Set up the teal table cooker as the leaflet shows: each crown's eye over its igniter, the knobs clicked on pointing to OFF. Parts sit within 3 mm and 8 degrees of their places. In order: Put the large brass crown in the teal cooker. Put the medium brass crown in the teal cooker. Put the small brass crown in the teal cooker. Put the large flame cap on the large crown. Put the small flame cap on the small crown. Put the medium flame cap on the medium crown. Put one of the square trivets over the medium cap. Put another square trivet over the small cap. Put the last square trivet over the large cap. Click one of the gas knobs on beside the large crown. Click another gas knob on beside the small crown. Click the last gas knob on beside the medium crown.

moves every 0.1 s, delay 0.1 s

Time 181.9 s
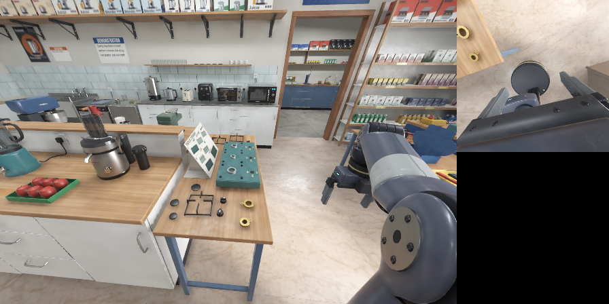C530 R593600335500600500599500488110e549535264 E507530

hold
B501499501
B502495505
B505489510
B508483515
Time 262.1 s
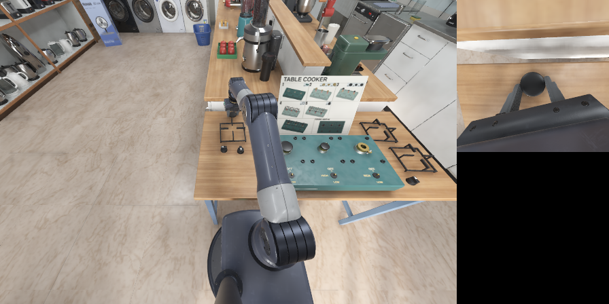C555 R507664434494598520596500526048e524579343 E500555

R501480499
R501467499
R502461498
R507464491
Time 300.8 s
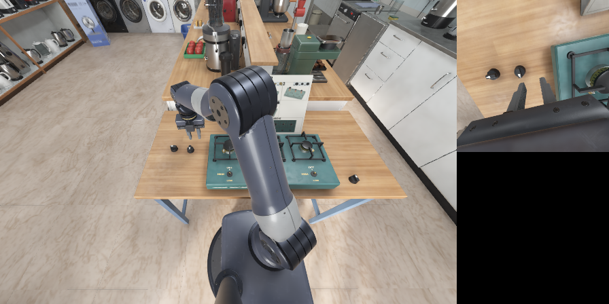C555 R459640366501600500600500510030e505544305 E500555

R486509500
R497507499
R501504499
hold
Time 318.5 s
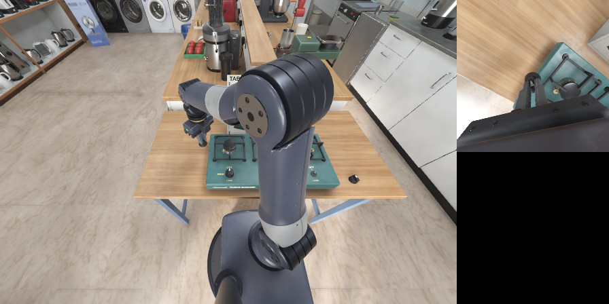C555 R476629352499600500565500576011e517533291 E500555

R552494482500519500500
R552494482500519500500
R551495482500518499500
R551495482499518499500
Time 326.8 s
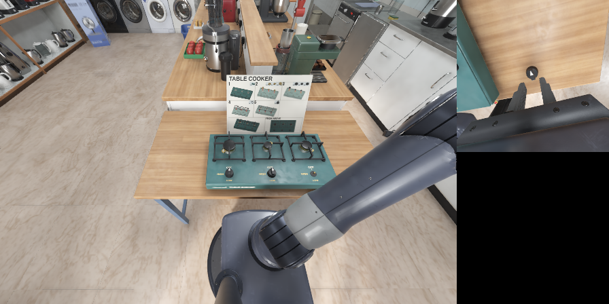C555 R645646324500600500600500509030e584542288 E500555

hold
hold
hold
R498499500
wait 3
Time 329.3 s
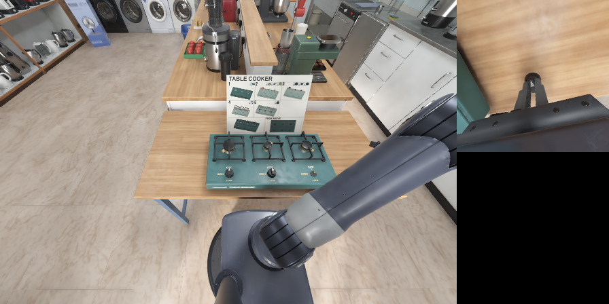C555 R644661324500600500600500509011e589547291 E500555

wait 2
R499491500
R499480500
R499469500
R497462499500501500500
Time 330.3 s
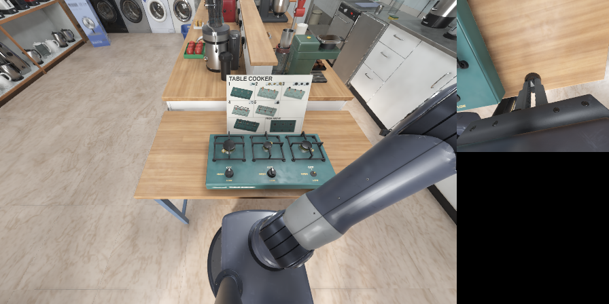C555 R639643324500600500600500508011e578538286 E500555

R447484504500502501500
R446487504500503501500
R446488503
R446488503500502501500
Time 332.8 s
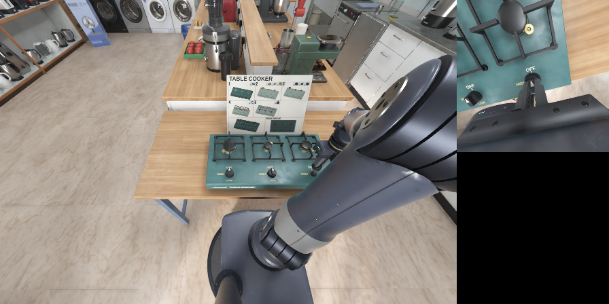C555 R592636326500600500600500501011e549526274 E500555

R499509490499501499500
R500509495
R500509498
R500508499
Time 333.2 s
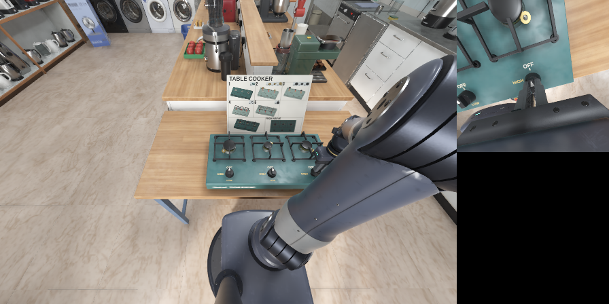C555 R592640323501600499600499500011e550526274 E500555

R500508500
R501508500
R501508500
R500507500
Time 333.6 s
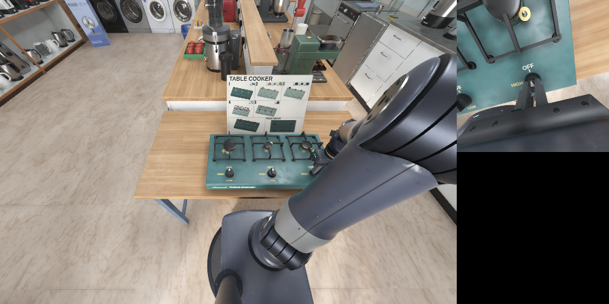C555 R592643323500600499600500500011e551527276 E500555

R500510500500500500500
R501510500
R501510500
hold
hold
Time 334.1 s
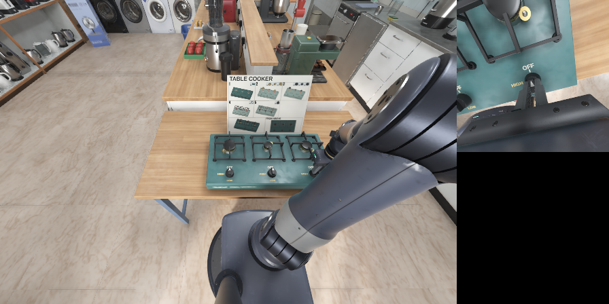C555 R592644324500600500600500500011e552527277 E500555

R501507500
R501504500
R501501500
R501499500
R501498500
hold
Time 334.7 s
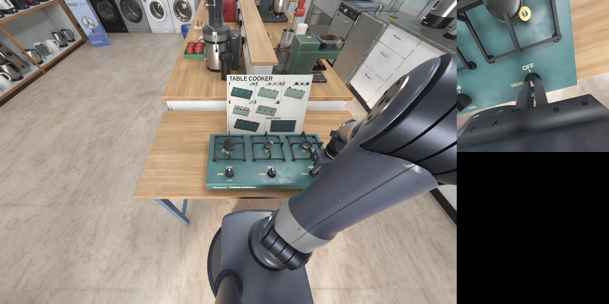C555 R591643323500600500600500500011e551527276 E500555

hold
R501498500500500500510
hold
hold
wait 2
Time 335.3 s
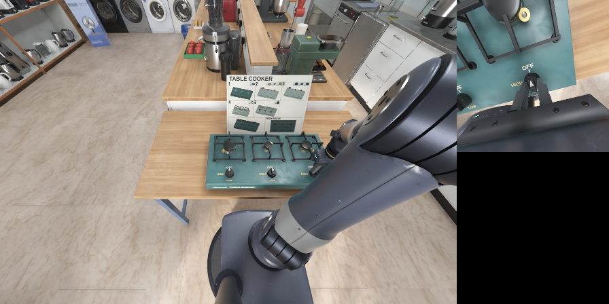C555 R592643323500600500600500500021e551527276 E500555

hold
R500493500500500500540
R500483500
R500471499
R500462499
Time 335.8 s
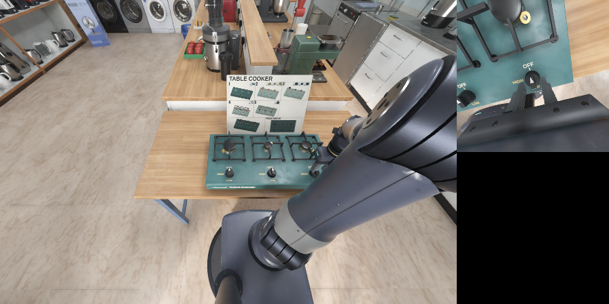C555 R592638323500600500600500500036e549526274 E500555

R499456499
R500454500
R500455500
R500459500
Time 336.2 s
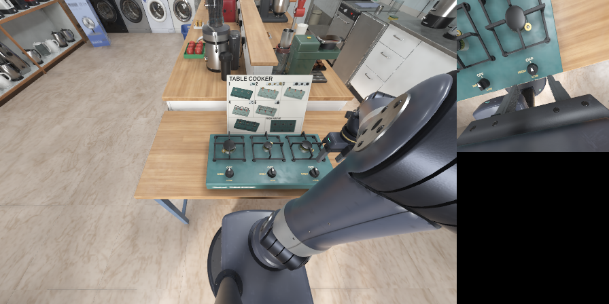C555 R592618323500600500600500500061e542525265 E500555

R500470500
R500481500
R500490500
hold
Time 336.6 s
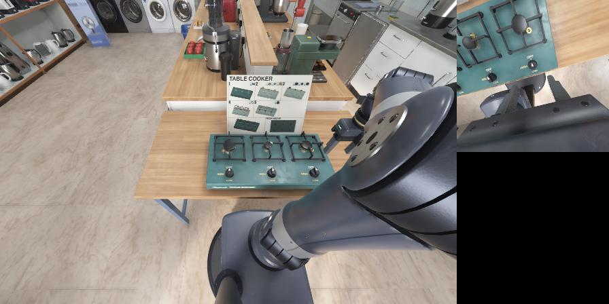C555 R592606323500600500600500500061e539525261 E500555

hold
hold
hold
hold
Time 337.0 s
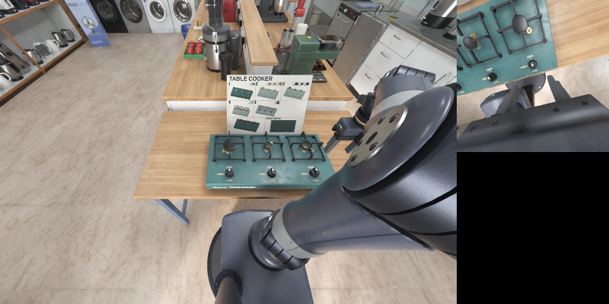C555 R591606323500600500600500500061e539525261 E500555

hold
hold
hold
hold
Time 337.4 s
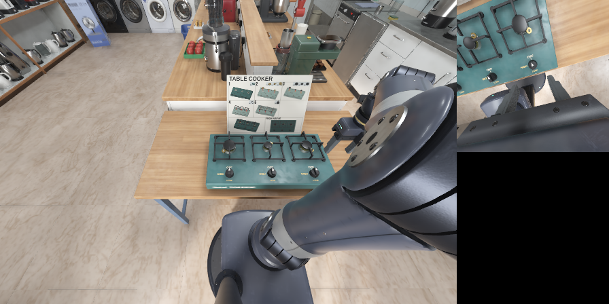C555 R591606323500600500600500500061e539525261 E500555

done
